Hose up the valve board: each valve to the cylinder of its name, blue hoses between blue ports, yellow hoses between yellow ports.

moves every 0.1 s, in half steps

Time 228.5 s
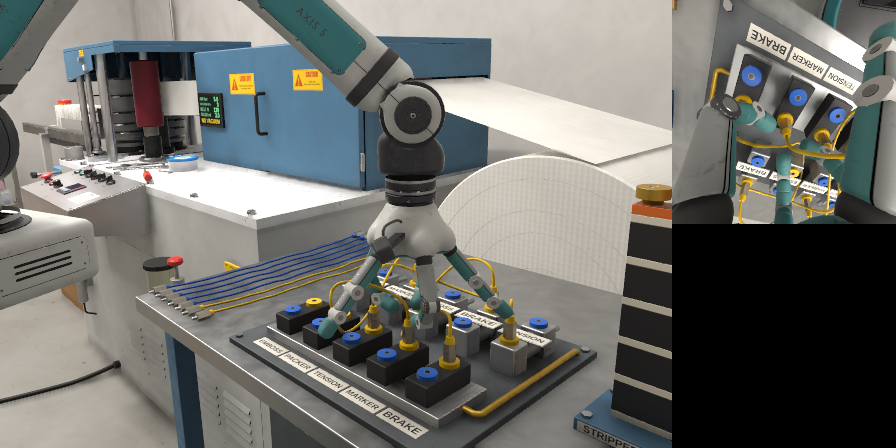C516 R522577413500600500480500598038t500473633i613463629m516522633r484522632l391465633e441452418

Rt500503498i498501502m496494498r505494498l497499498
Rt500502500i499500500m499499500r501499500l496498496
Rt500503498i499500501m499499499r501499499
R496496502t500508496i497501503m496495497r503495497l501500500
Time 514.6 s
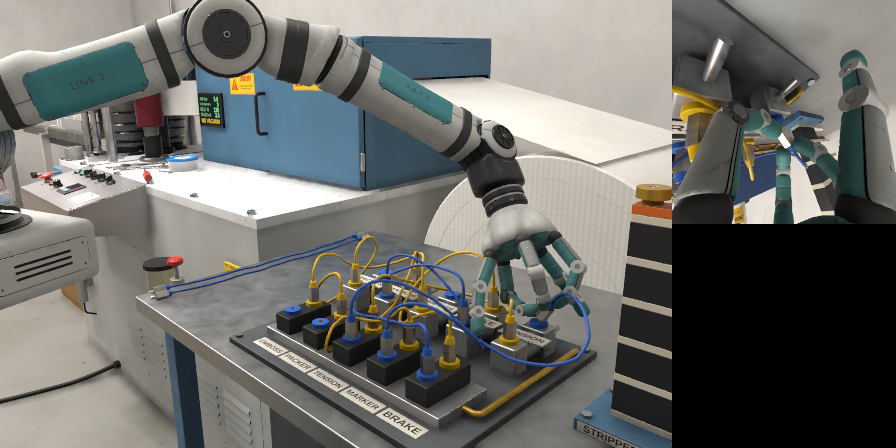C516 R568581423519578441534438429020t500482632i595469643m511514633r489515633l410471644e466490440

R494504502
R495504504
hold
R494504507
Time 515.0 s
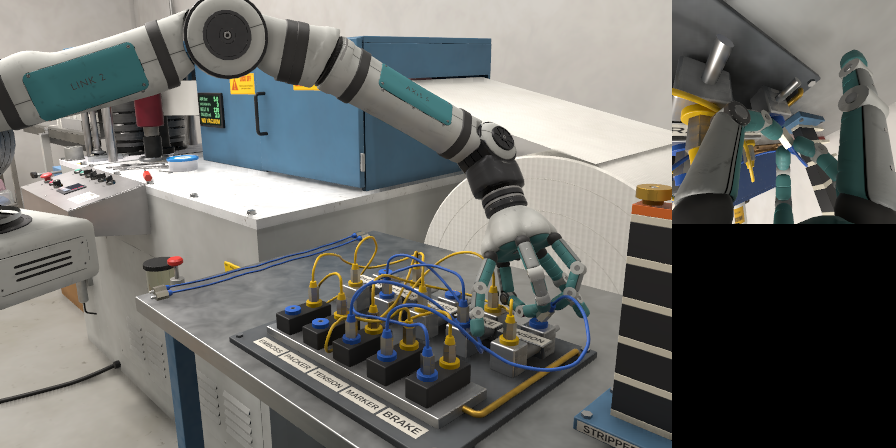C516 R568582423519578440534438429020t500484632i595469643m512515633r488515634l410471644e466490440

Rr505494496
R494502507
R493502509
R493500509501500502500
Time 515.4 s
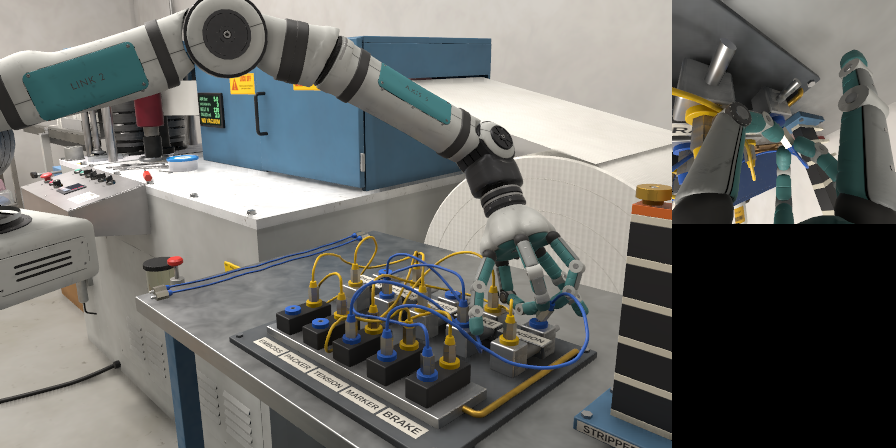C516 R568581424519578440534438429019t500486630i595469643m512515634r488516634l410471645e466490440

R492500508503500503500m495494495
R494500507509500505500
R495500504510500504500
R494502502
